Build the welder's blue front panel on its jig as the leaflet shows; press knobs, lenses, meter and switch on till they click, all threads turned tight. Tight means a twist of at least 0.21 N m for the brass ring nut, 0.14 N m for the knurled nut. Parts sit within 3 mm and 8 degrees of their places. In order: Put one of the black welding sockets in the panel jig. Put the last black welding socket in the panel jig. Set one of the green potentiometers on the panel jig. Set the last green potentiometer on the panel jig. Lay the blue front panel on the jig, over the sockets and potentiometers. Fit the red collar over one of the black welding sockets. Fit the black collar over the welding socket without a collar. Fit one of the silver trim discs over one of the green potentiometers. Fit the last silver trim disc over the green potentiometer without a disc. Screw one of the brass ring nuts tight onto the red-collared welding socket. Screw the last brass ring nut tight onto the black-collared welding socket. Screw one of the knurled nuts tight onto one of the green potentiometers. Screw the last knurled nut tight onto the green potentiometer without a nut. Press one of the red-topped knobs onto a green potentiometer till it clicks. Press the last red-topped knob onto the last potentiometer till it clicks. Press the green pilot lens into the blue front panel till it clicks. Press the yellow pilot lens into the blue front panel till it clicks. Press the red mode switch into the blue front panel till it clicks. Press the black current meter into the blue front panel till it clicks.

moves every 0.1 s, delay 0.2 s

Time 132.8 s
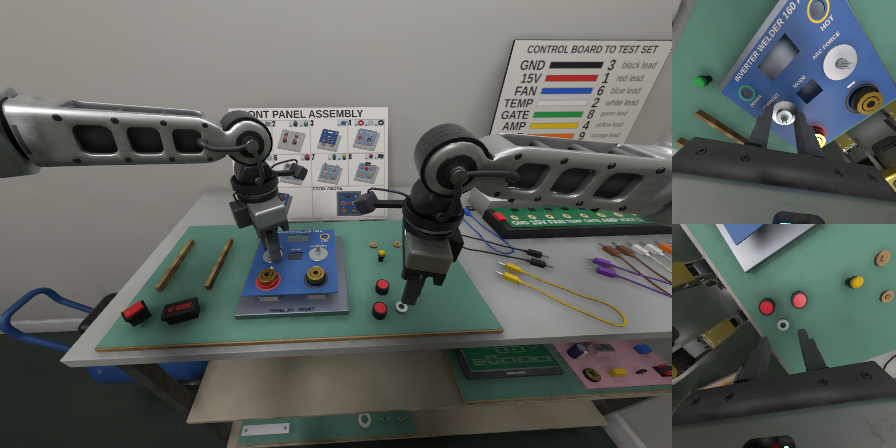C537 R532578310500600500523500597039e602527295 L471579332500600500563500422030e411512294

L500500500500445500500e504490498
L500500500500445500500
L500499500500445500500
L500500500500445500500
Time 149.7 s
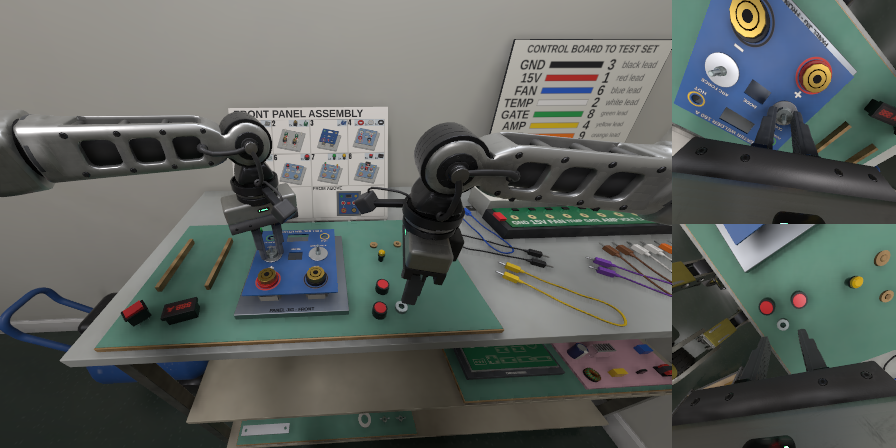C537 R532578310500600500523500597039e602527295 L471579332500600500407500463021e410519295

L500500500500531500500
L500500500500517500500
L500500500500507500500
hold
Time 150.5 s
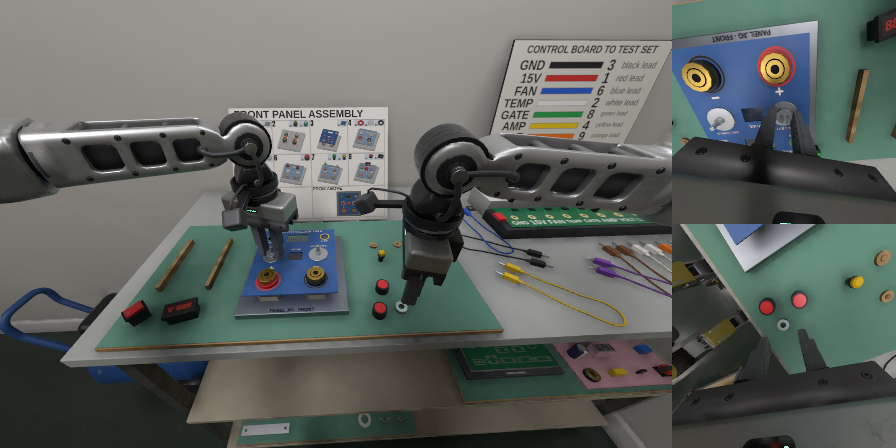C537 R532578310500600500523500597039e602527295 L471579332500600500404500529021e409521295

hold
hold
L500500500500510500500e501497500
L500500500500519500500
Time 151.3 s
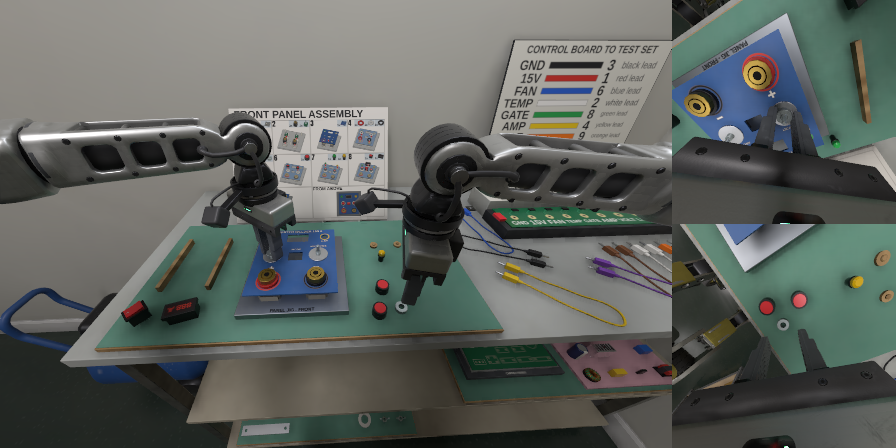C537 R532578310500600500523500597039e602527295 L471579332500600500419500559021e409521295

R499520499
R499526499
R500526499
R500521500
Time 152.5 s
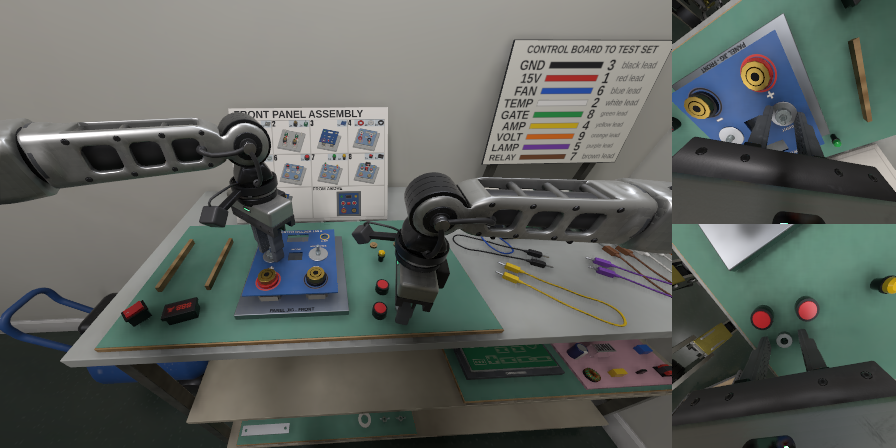C537 R531591310500600500523500597037e602534296 L471579332500600500421500561031e409521295

hold
hold
R500491500 L500492500
R499482501500498500500 L500484500
R494478504500489500500 L501481500500499500500
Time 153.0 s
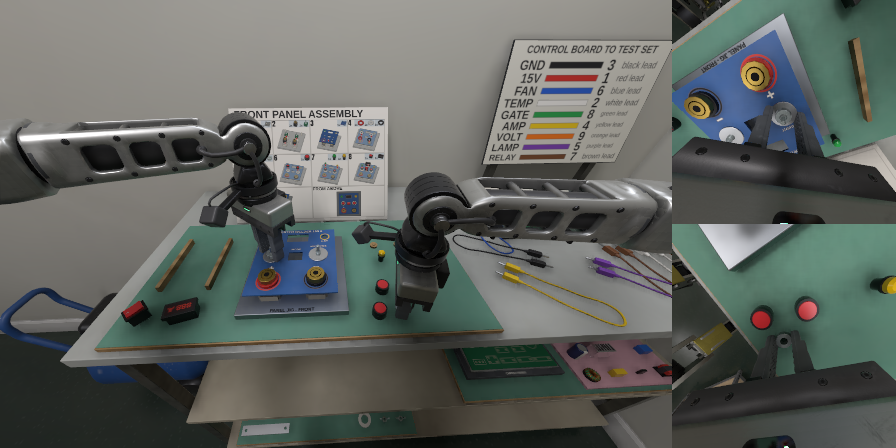C537 R531591310500600500523500597021e602534296 L471579332500600500421500561031e409521295

R488479507500478500500 L499484498500497500503
R482481511499467500500 L490488487500492500500
R478483513500460499500 L479493474500487500504
R475485514500457500500e474492514 L473499466500482500500
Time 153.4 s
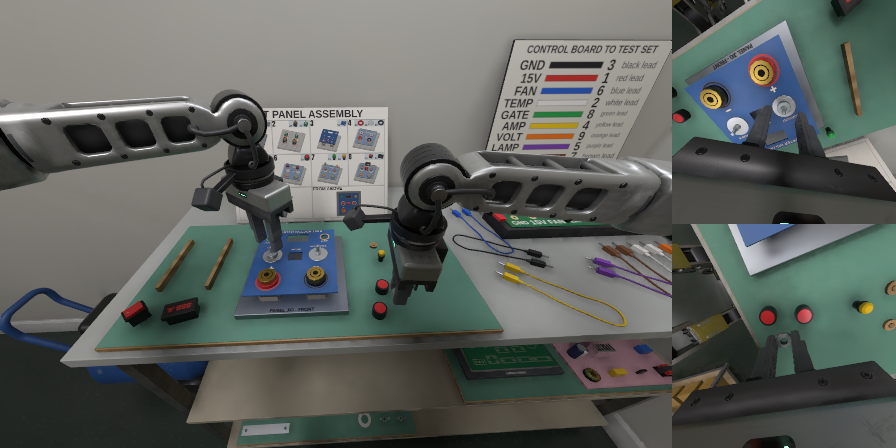C537 R528582312500600500500500600021e600531297 L471571331501600500419500558034e409518294

R475487514500456500500e476493512 L471504463500479500503
R476489515500456500500e475494511 L472508463499479501500
R476490514501456500500 L474510466499481501500
R476490514500456500500 L479511472499484500500
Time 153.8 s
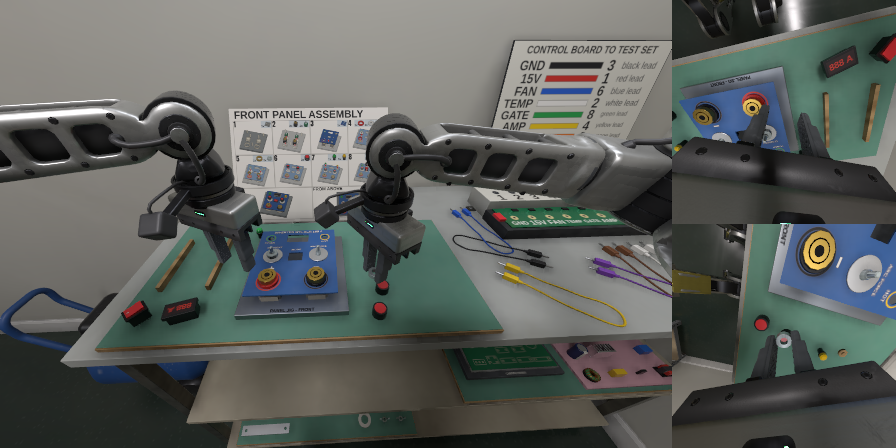C537 R518576318500600500441501581021e589528303 L459572317500600501406500534041e397518285

R476491514500455500500 L484512479499488500500
R476492515500455501500 L490511487500493500500
R476494515500456501500 L496508494500497500503
R476495514500457500500 L499505498
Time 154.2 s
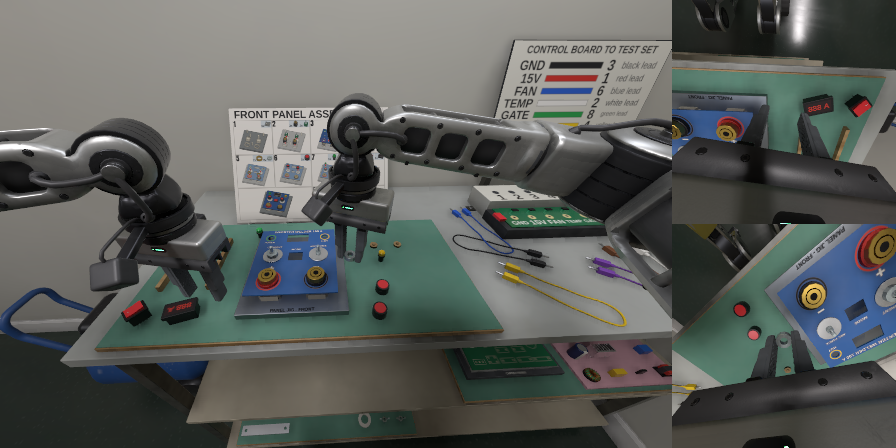C537 R507572325500600500404501528021e578526307 L451576306500600500401500513041e387521275

R477497514501458500500
R481499512501464500500
R485502509500471500500
R490505506500480500500
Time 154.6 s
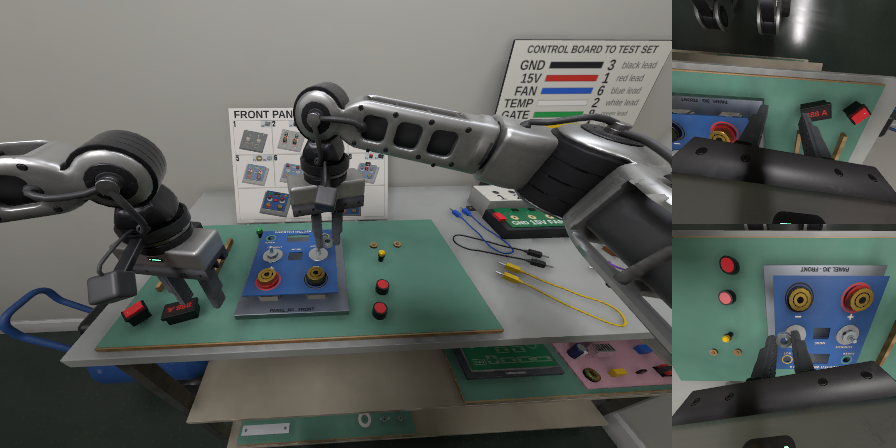C537 R497570331500600500406500466021e567526310 L450578305500600500401500512044e386522273

R494506504501488500500
R497504502
hold
hold
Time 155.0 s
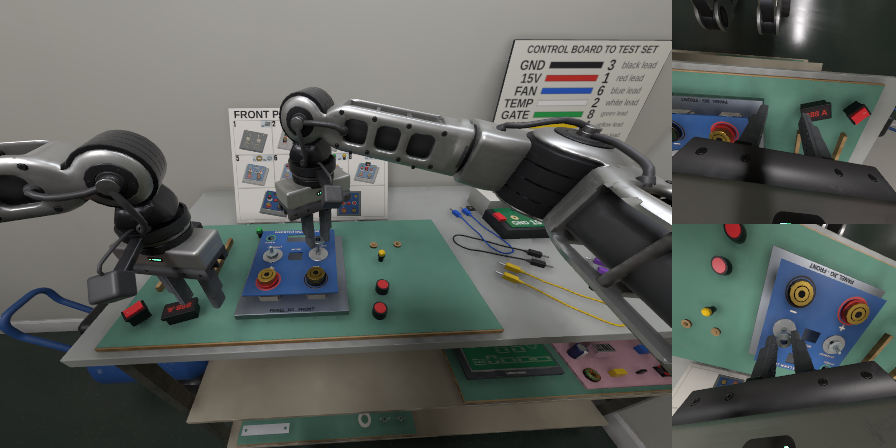C537 R494572333500600501418501443021e561527310 L450578305500600500401500512044e386522273

hold
R500500500
R500501500
R500503500
R500504500
R500505500
R500506500
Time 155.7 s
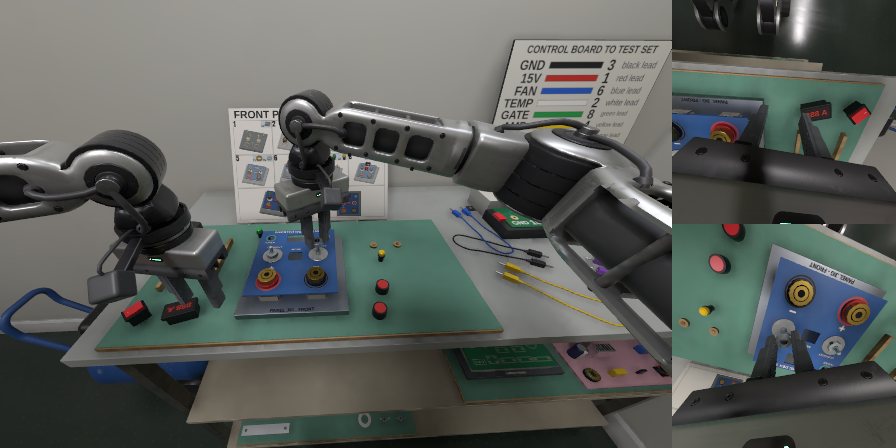C537 R493572333500600501418501443021e561527310 L450578305500600500401500512044e386522273

R500506500
R500505500
R500505500
R500506500
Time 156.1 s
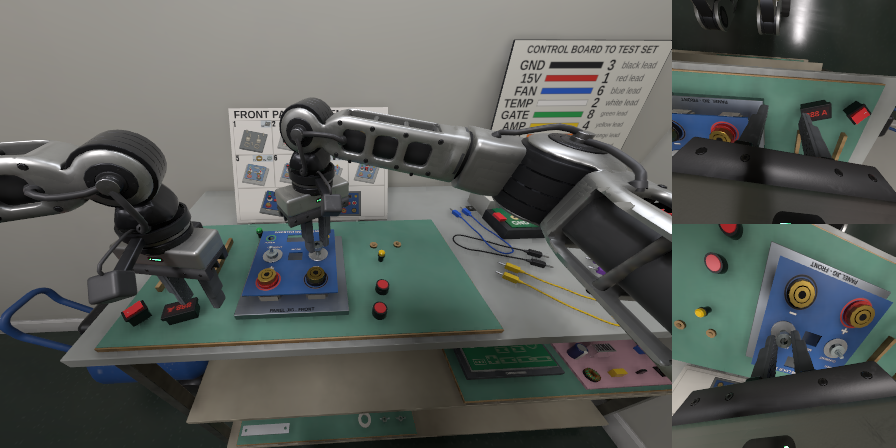C537 R493575333500600501418501443021e561529310 L450578305500600500401500512044e386522273

R500506500
R500505500
R500504500
R500502500
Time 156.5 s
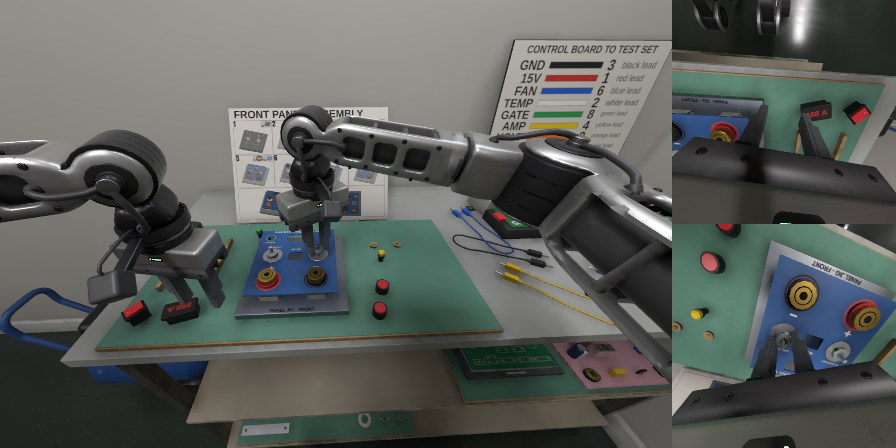C537 R493577333500600501417501444021e561530310 L450578305500600500401500512044e386522273

hold
hold
R500500500500511500500
R500500500500524500500
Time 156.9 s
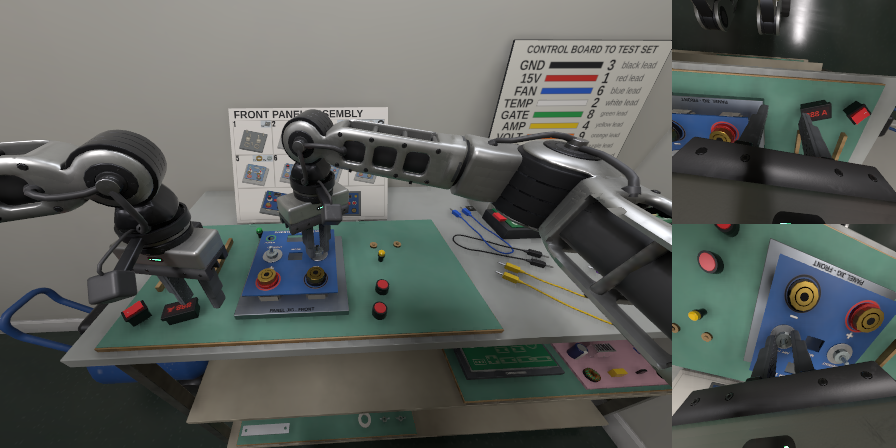C537 R493578333500600501417500444021e562530310 L450578305500600500401500512044e386522273

R500500500500538500500
R500500500500548500500
R500500500500554500500
R500500500500555500500
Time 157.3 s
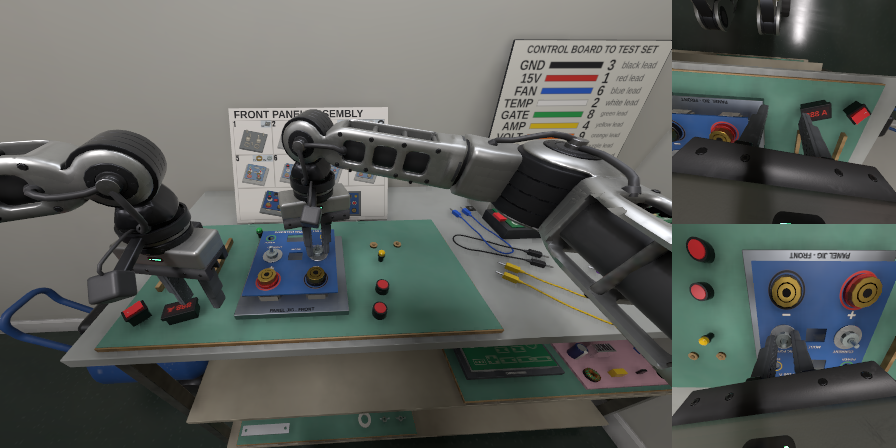C537 R493578333500600500404500473021e562530310 L450578305500600500401500512044e386522273

R500500500500555500500
R500500500500555500500
R500500500500555500500
R500501500500555500500
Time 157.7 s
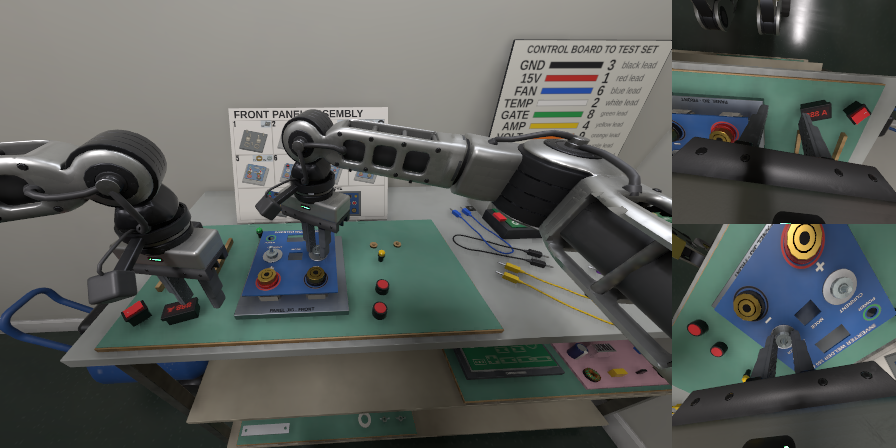C537 R493578333500600500419500558021e561530310 L450578305500600500401500512044e386522273

R499501500500555500500
R499501500500555500500
R499501500500555500500e502495499
R499501500501555500500 Le500496499
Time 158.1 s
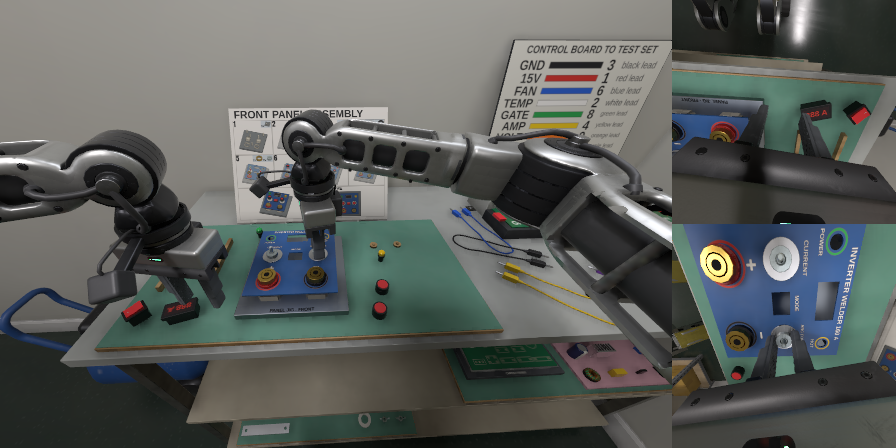C537 R493578333501600500486500599021e561530310 L450578305500600500401500512044e386522273

R499501500500555500500
R499501500500555500500
R499501500500555500500
R499501500501555500500
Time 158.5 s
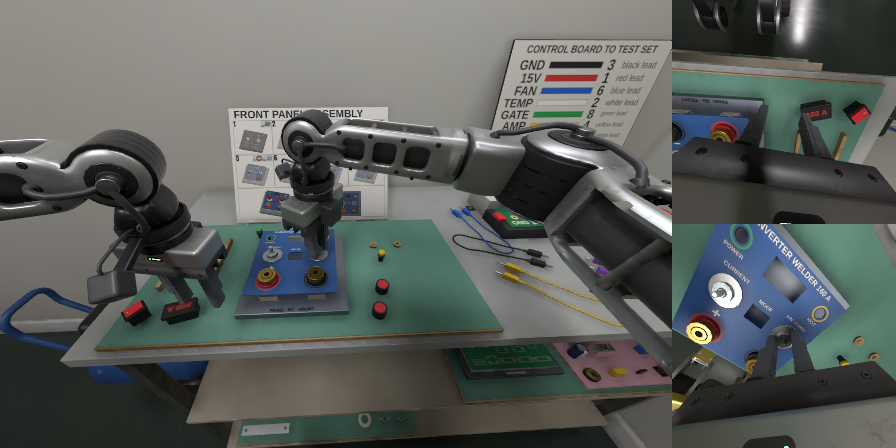C537 R493578333500600500563500578021e561528310 L450578305500600500401500512044e386521273

R500501501500555501500
R500501501500555501500
R499501501500555500500
R499501500500555500500
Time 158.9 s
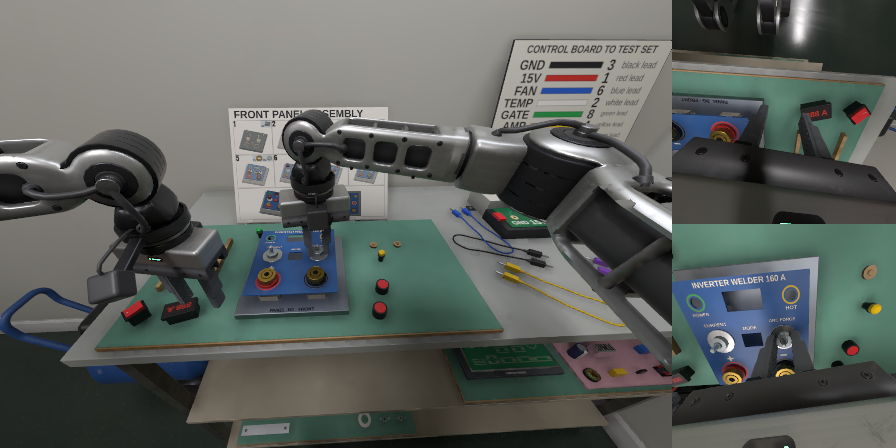C537 R493578333500600499600500509021e562527310 L450578305500600500401500512044e386521273

R500501500500555500500
R500501500500555500500
R500501500500555500500
R500501500500553500500
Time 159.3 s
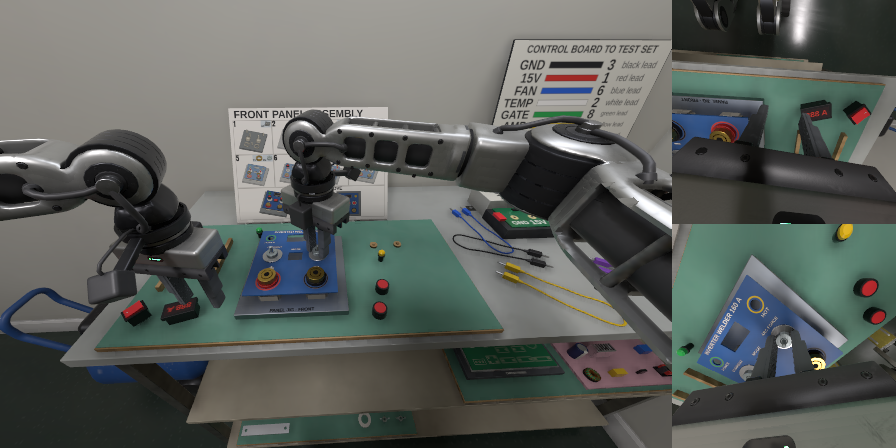C537 R493578333500600500575500434021e562526310 L450578305500600500401500512044e386521273

R500501500500543500500
R500501500500530500510
R500501500500506500500
R500500500500483500500
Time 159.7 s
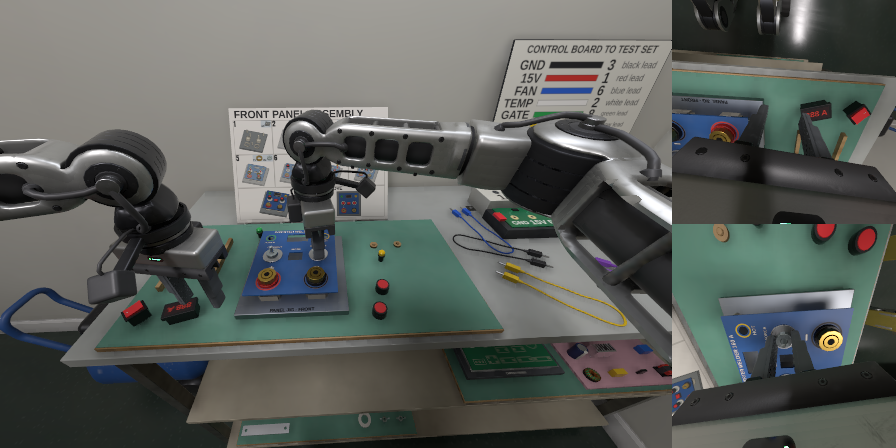C537 R493578333500600500521500402021e562525310 L450578305500600500401500512044e386521273

R500500500500463500500
R500500500500451500500
R500500501500446500500
R500499501500445500500
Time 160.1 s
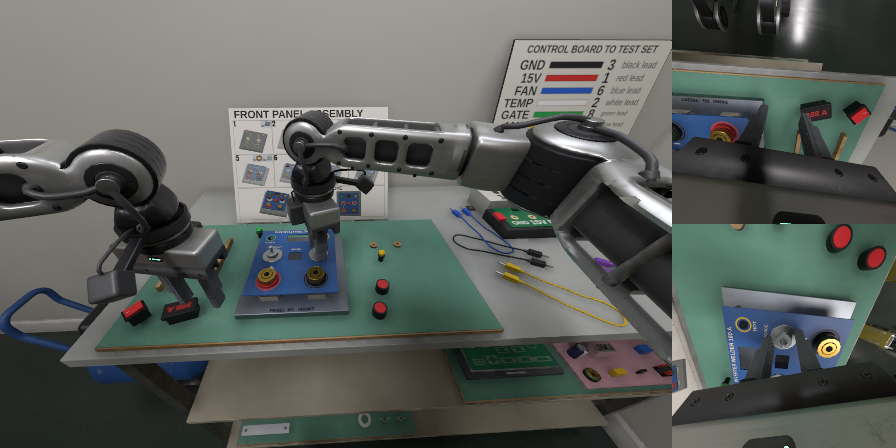C537 R493579333500600500537500407031e562525310 L450578305500600500401500512044e386521273

R500500500500445500500
R500500500500444500500
R500500500500444500500
R499500500500445500500
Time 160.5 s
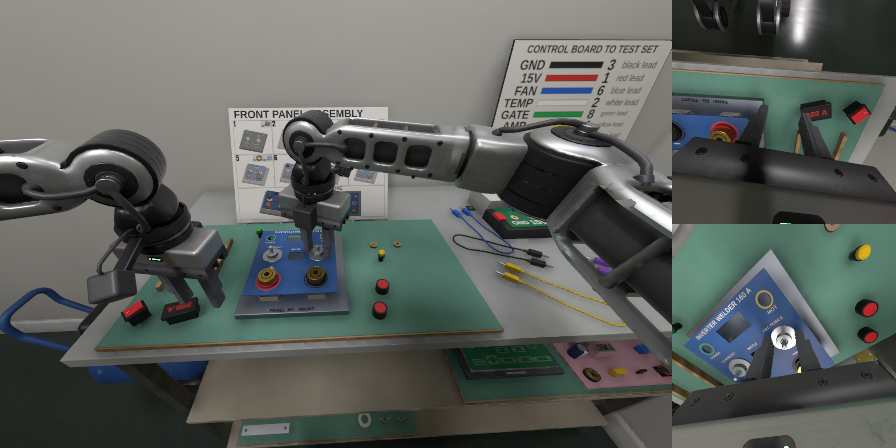C537 R493579333500600500596500471031e562527310 L450578305500600500401500512044e386521273

R500500500500445500500
R500500500500445500500
R500500500500445500500
R500500500500445500500
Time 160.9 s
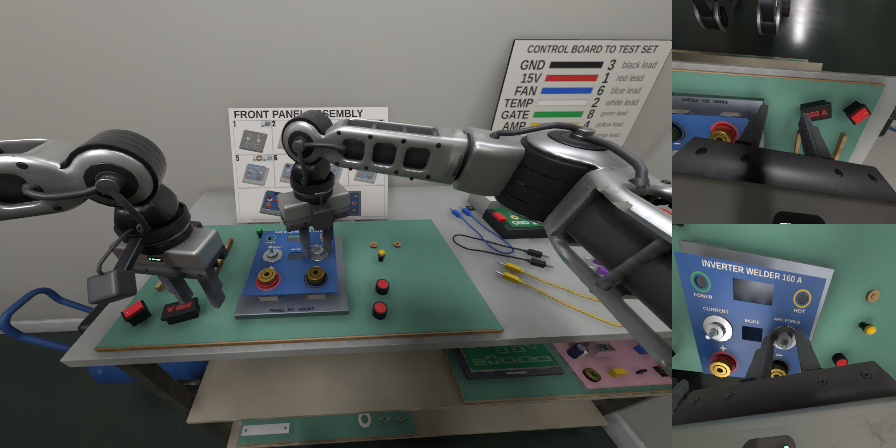C537 R493579333500600500586500550031e561528310 L450578305500600500401500512044e386521273

R500500500500445500500
R500500500500445500500
R500500500500445500500
R500500500500445500500
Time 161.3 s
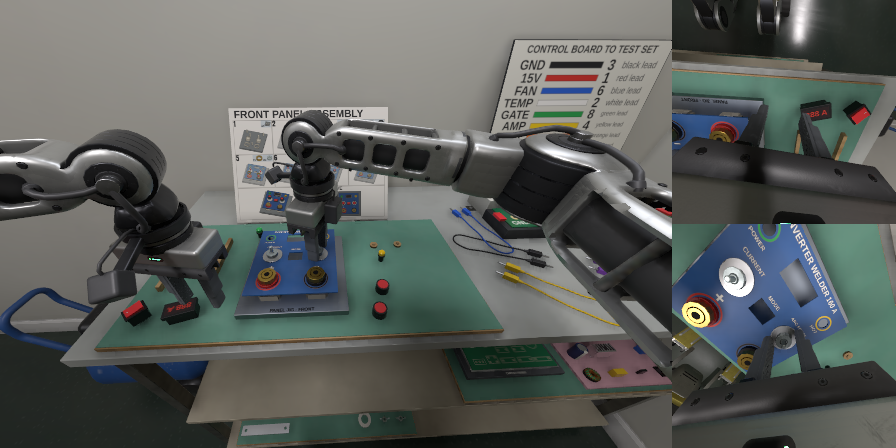C537 R493579333501600500523500597031e561529310 L450578305500600500401500512044e386521273

R500500500500444500500
R500500500499444500500
R500500500499445500500
R500500500500445500500
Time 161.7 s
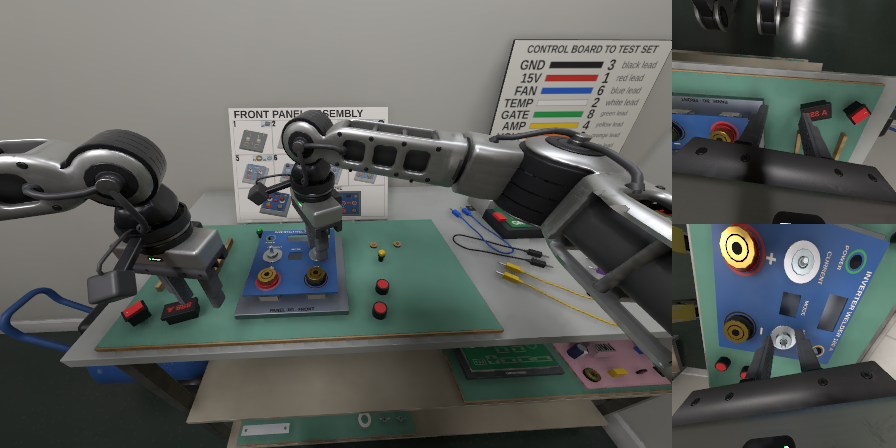C537 R493578333500600500444500583031e562529310 L450578305500600500401500512044e386521273

R500500500500445500500
R500500500500445500500
R500500500500445500500
R500500500500445500500
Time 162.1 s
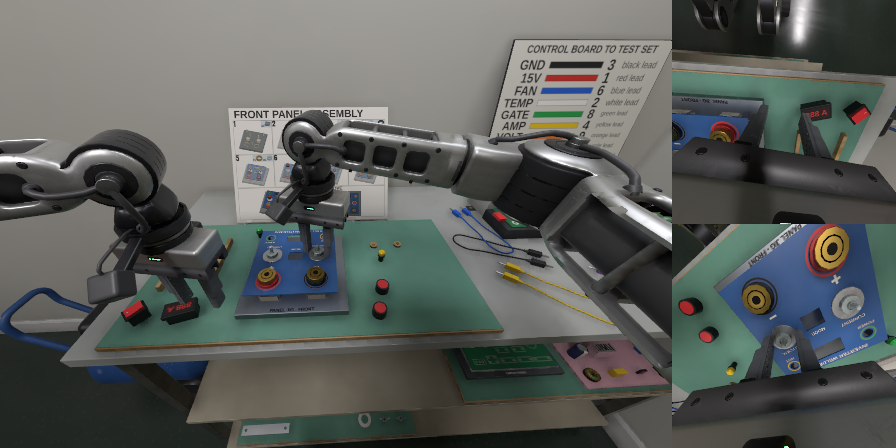C537 R493579333500600500404500527031e562530310 L450578305500600500401500512044e386521273

R500500500500445500500
R500500500500446500500
R500500500500456500500
R500500500500468500500
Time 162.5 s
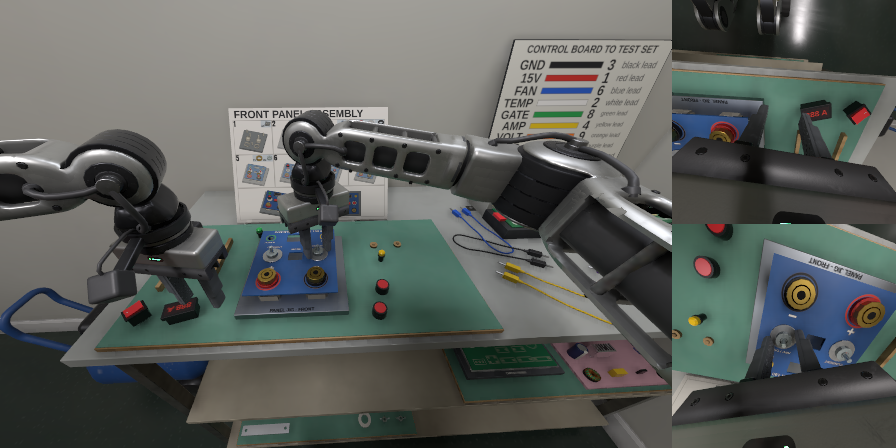C537 R493579333500600500420500440031e562530310 L450578305500600500401500512044e386521273

R500500500500483500500
hold
hold
R500501500500511500480
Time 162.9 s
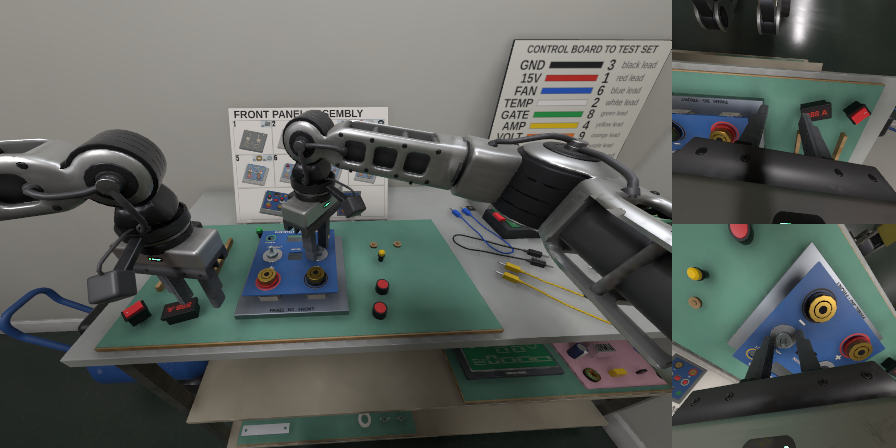C537 R493578333500600500449500414031e562531310 L450578305500600500401500512044e386521273

R500501500500524500500
R500500500500539500500
R500500500500550500500
R500501500500554500500
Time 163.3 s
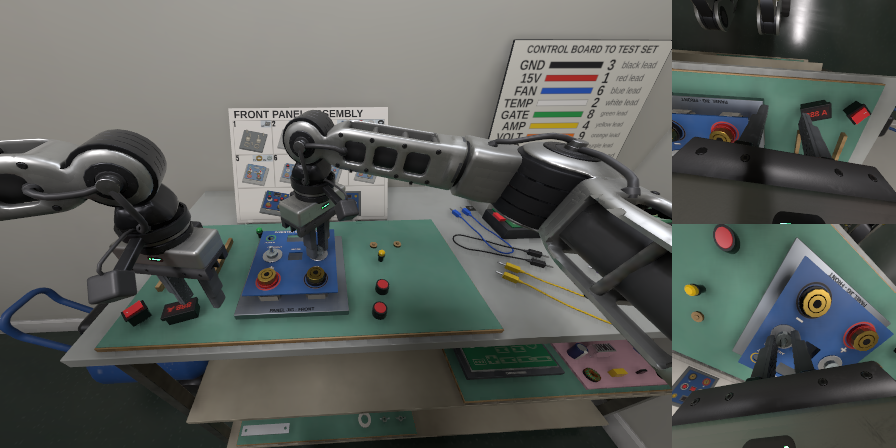C537 R493579333500600500436500424021e562531310 L450578305500600500401500512044e386521273

R500501500500555500500
R500501500500555500500
R500501500500555500500
R500501499500555500500
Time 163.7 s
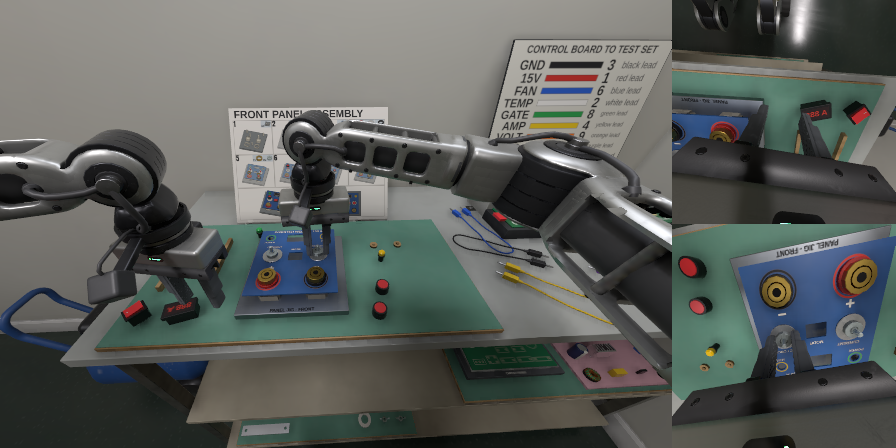C537 R493579333500600500401500489021e562530310 L450578305500600500401500512044e386521273

R499501500500556500500
R499501500500556500500
R499501500500555501500
R499501500500555501500
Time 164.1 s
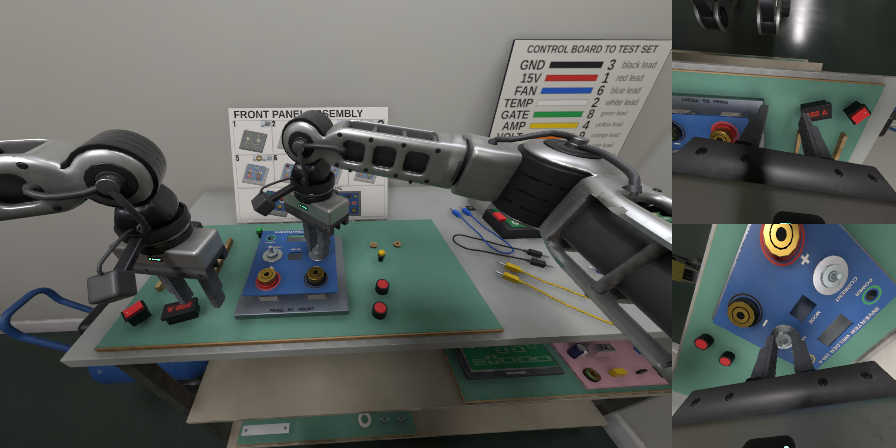C537 R494579333501600500431500573021e561530310 L450578305500600500401500512044e386521273

R499501500500555500500
R499501500500555500500e499496500
R499501500500555500500
R499501500501556501500
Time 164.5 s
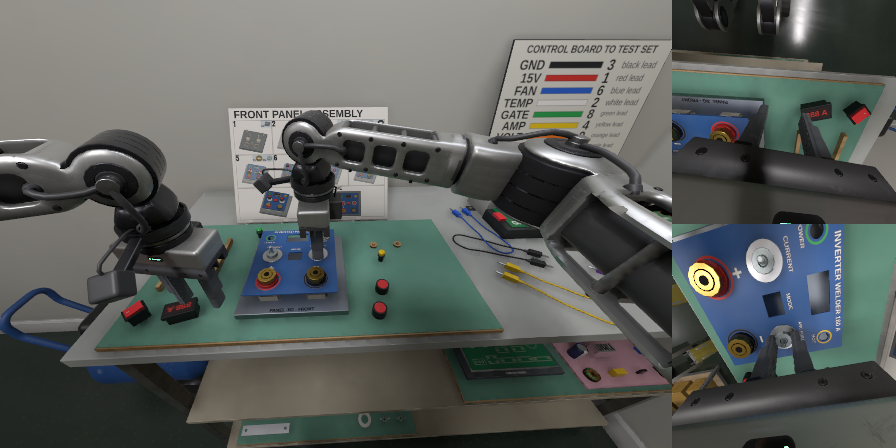C537 R494579333501600500505500600021e561530310 L450578305500600500401500512044e386521273

R499501500501556500500
R499501501500555500500
R499501501500555500500
R499501501500556500500
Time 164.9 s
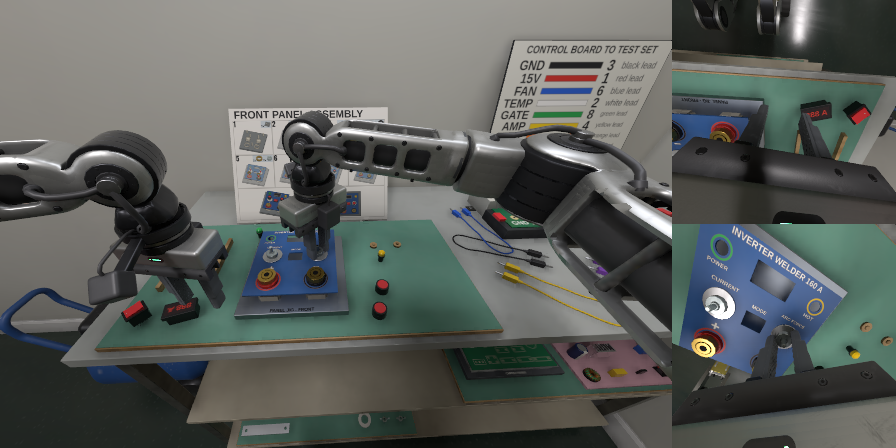C537 R494579333501600500577500564021e562528310 L450578305500600500401500512044e386521273

R499501501501556500500
R499501501501555500500
R500501501500555500500
R500501501500555501500
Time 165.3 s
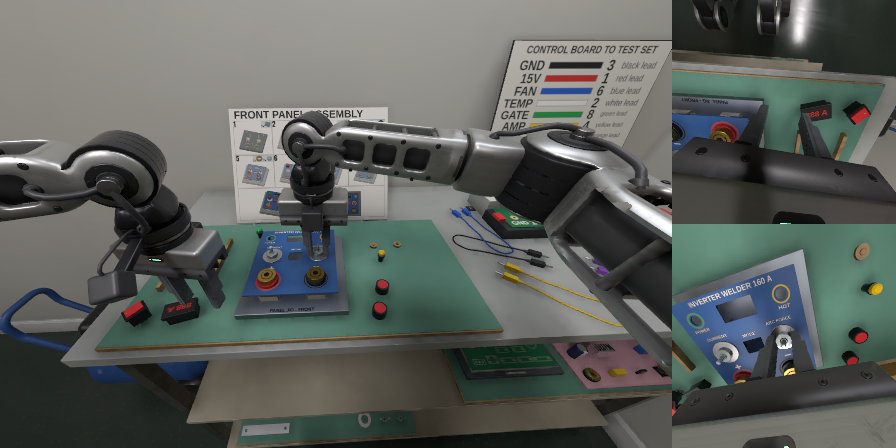C537 R493579333500600500599500488021e561528310 L450578305500600500401500512044e386521273

R500501501501555500500
R500501501500556500500 L500500500
R500501501500554500500
R500501501500544500500
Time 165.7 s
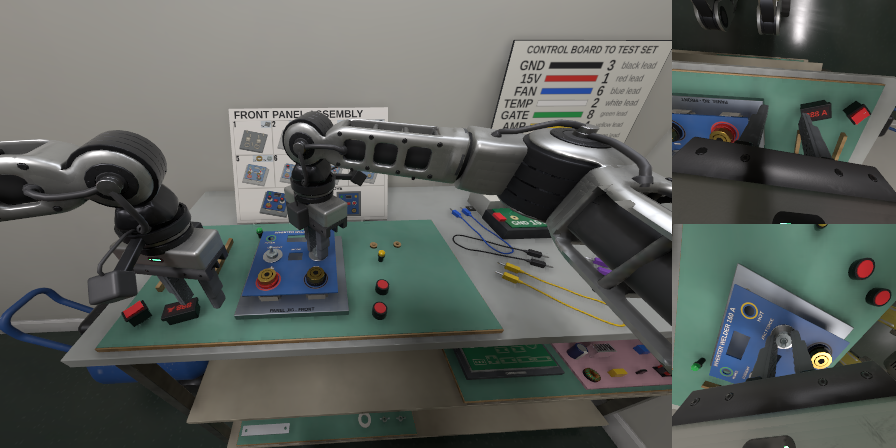C537 R493579333500600500560500420021e562527310 L450578305500600500401500512044e386521273

R500501500500530500510
R500501500500506500500
R500501500500483500500
R500500500500463500500
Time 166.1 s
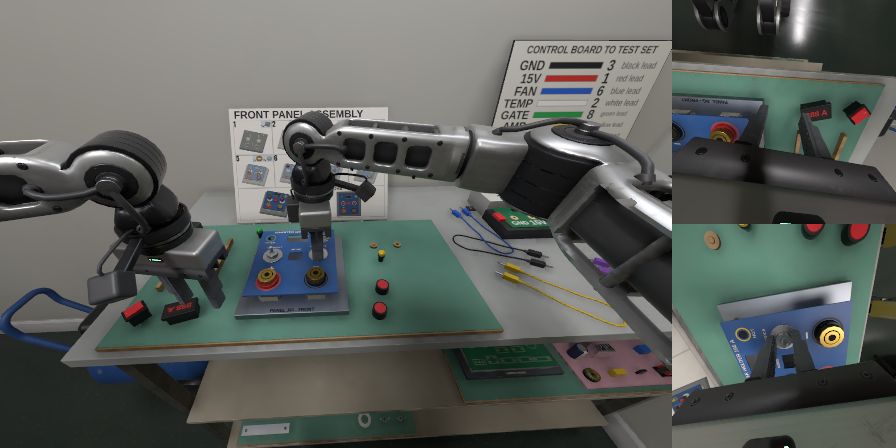C537 R493579333500600500509500400031e562526310 L450578305500600500401500512044e386521273

R500500500500451500500
R500500500500446500500
R500500500500445500500
R500499500500444500500
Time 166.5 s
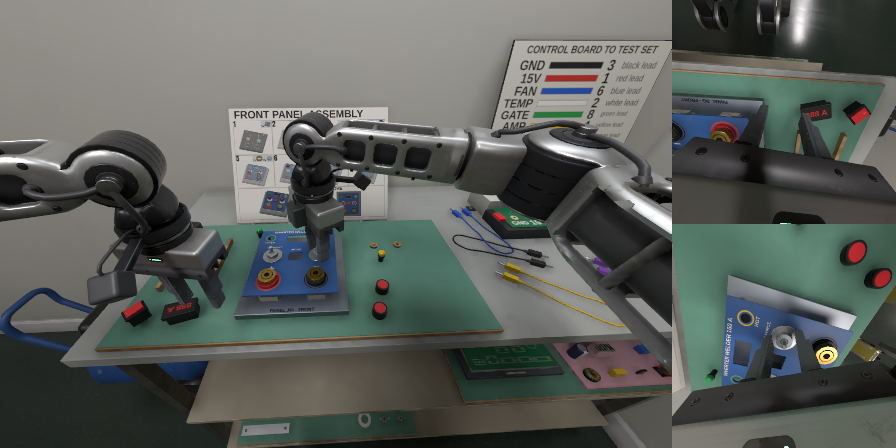C537 R493579333500600500561500421031e562527310 L450578305500600500401500512044e386521273

R500499500500444500500
R500500500500445500500
R500501500500445500500
R500500500500445500500
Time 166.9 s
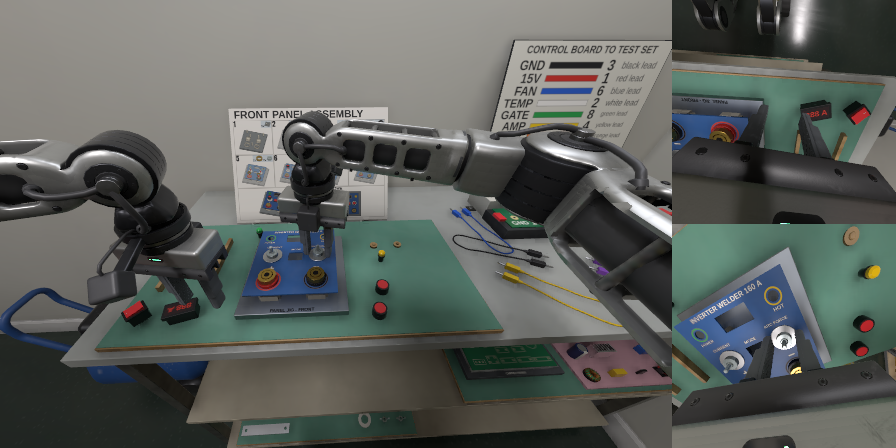C537 R493579333500600500598500481031e562528310 L450578305500600500401500512044e386521273

R500500500500445500500
R500500500500445500500
R500500500500445500500
R500500500500444500500
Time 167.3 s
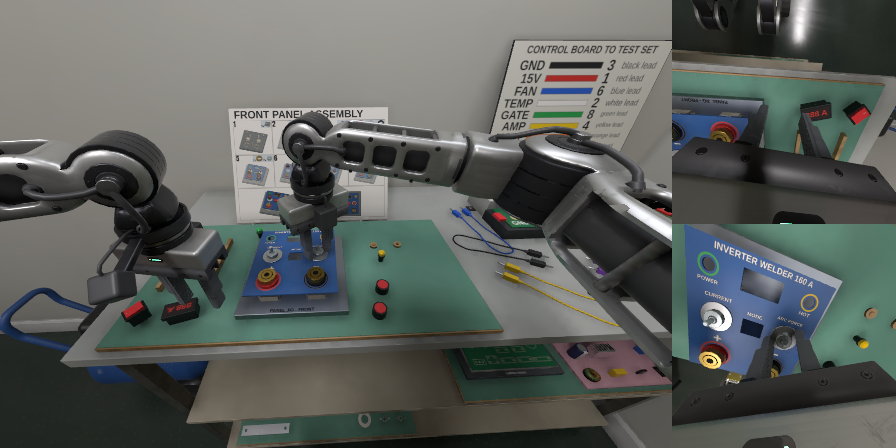C537 R493579333500600500581500558031e561529310 L450578305500600500401500512044e386521273

R500500500500444500500
R500500500500445500500
R500500500500445500500
R500500500499445500500
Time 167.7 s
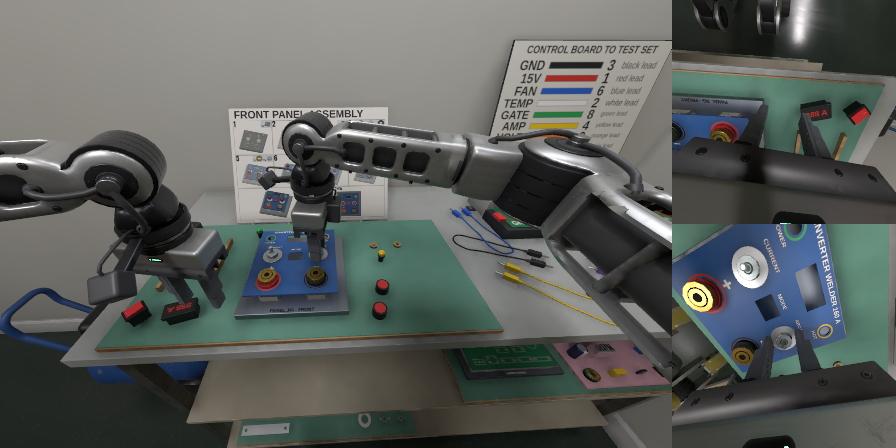C537 R493579333500600500503500600031e562529310 L450578305500600500401500512044e386521273

R500500500499445500500
R500500500500445500500
R500500500500445500500
R500500500500445500500
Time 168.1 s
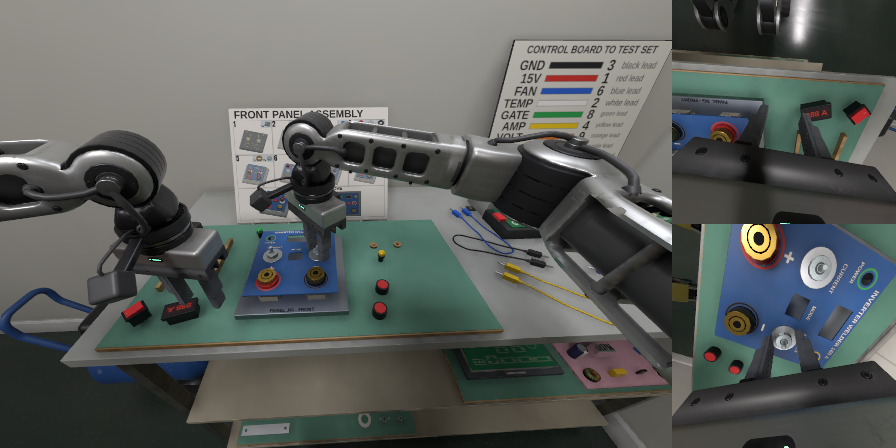C537 R493579333500600500437500578031e562530310 L450578305500600500401500512044e386521273

R500500500500445500500
R500500500500445500500
R500500500500444500500
R500500500500444500500
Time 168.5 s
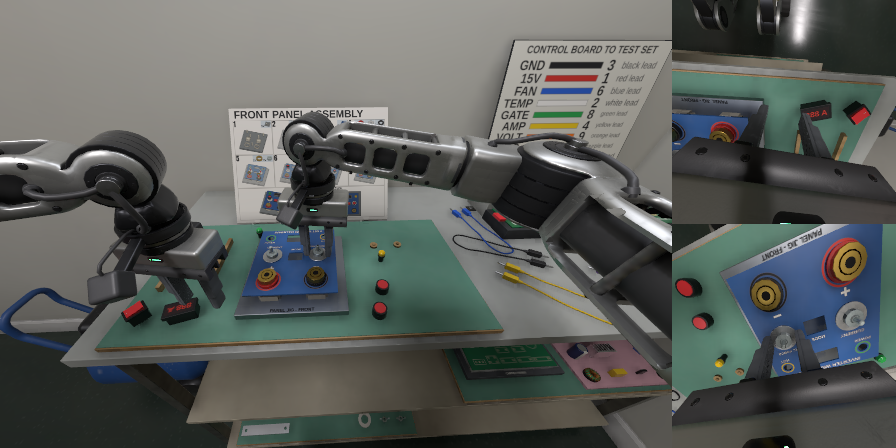C537 R493579333500600500400500498031e562531310 L450578305500600500401500512044e386521273

R500500500500447500500
R500500500500457500500
R500500500500468500500
R500500500500482500500
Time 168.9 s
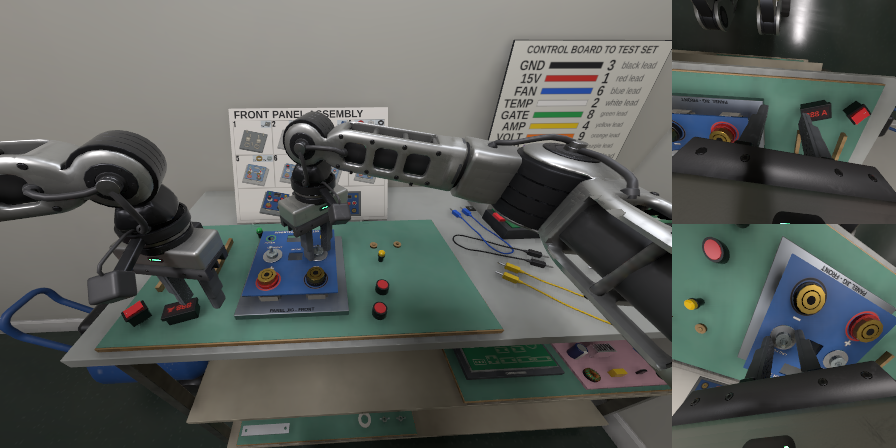C537 R493579333500600500425500433031e562531310 L450578305500600500401500512044e386521273

hold
hold
hold
R500500500500512499480
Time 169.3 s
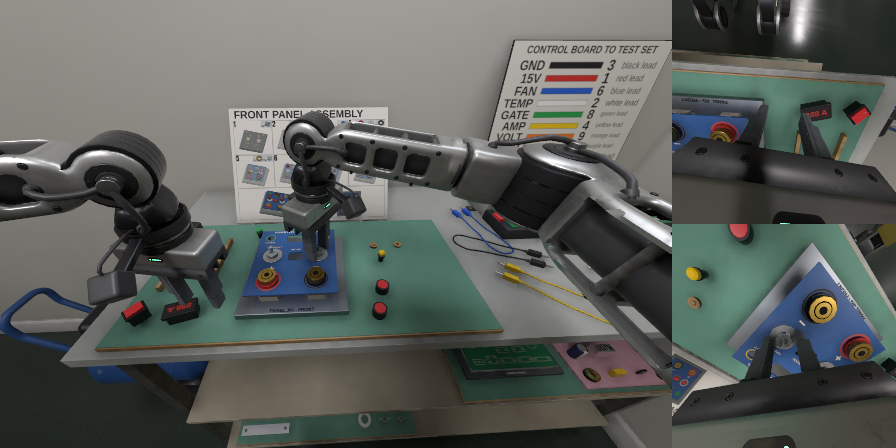C537 R493579333499600500449500414031e562531310 L450578305500600500401500512044e386521273

R500500500500525499500
R500500500500539500500
R500500500500549501500
R500500500500554500500
